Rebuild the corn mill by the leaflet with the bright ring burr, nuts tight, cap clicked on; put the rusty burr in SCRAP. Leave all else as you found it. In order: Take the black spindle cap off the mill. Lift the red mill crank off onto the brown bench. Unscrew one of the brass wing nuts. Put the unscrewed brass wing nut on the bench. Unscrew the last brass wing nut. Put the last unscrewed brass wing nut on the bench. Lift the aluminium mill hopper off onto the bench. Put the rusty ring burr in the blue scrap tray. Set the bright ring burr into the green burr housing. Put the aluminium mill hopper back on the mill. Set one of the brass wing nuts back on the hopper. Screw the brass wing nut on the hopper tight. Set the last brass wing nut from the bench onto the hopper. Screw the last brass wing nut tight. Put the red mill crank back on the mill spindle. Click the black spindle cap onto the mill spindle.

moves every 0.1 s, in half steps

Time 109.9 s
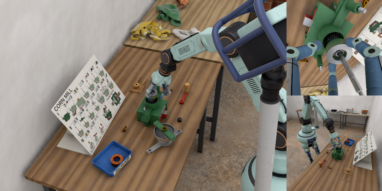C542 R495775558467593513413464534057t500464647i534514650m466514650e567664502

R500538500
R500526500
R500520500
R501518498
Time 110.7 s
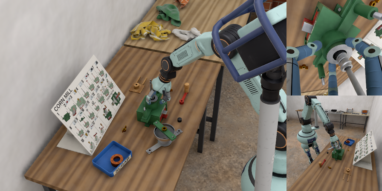C542 R495783558467593513413464534057t500464647i534514650m466514650e564668505

Ri495499499m505499499
R500498500t500499500i501501500m499501500
R501494498t500496500i503502500m497503500
R508476496t500494500i504503499m496504499
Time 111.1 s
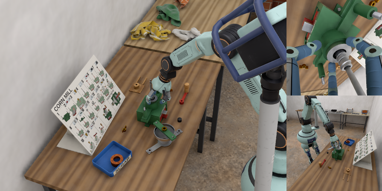C542 R495782558467593513413464534062t500462647i536515650m464515650e565667504

R516460492500502500500t500484500i514512496m487512497
R519458487496512499500t500475500i519516496m481515497
R517464480490524500500t500475500i519516497m481515498
R514478471486534499500t500486500i511509499m488509499
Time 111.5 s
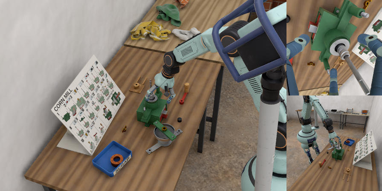C542 R499774555468594513418466546110t500436647i555530647m446530647e569662500

R512488464482544497500t500496499m495505499
R510498460481550496500
R508504459481556496500i500501500m500501500
R506506458481560496500
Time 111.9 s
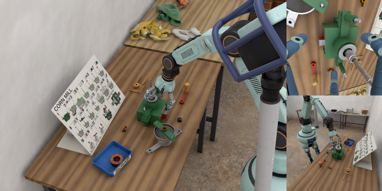C542 R501774546475596510441477577115t500435646i557532647m443533647e570659496

R506508458481564496500i499500500m501500500
R506510458481568496500
R505512456481570496500
R504512458482570494500
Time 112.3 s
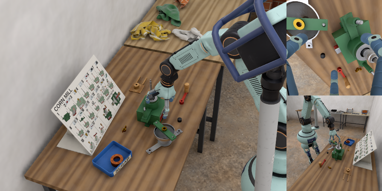C542 R502776536483598507486490599114t500435646i556532647m444533647e569658493

R504514461483570493500
R504514461486568492500
R504514458489568492500
R504514458490564493500
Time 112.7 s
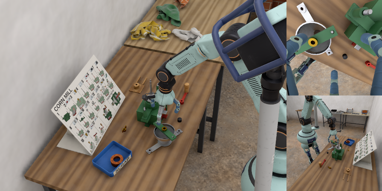C542 R504779527491600504536499593114t500435646i556532647m444533647e566659491

R504516458492562491500
R504516461493556492500
R504516461495550494500
R504516461496542495500
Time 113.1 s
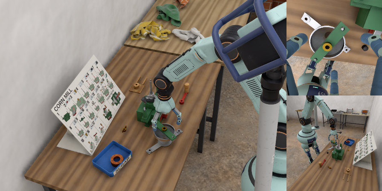C542 R505783519498600501569501572114t500435646i556532647m444533647e564660489

R503514465496534495500
R501508478498520496500
R500502493
hold
R500500500
